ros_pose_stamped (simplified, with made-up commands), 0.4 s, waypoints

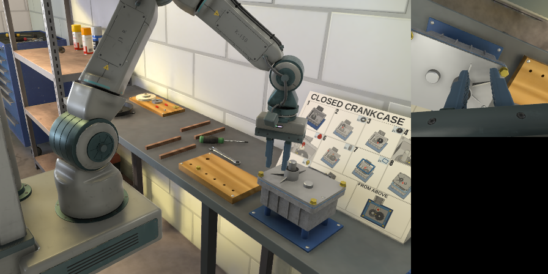R 431 -243 178, 0 0 -100, -43 90 0, 27. Base. Camera -214 -694 582, 61 68 -40, 75 -66 2
pose: {position: {x: 0.4314, y: -0.2430, z: 0.1776}, orientation: {x: -0.219, y: 0.976, z: 0.001, w: 0.000}}
gripper: {position: 0.0272}
base: {forward: 0.0000, left: 0.0000, turn_left: 0.000}

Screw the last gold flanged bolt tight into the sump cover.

pose: {position: {x: 0.4359, y: -0.1677, z: 0.1594}, orientation: {x: -0.501, y: 0.866, z: 0.001, w: -0.002}}
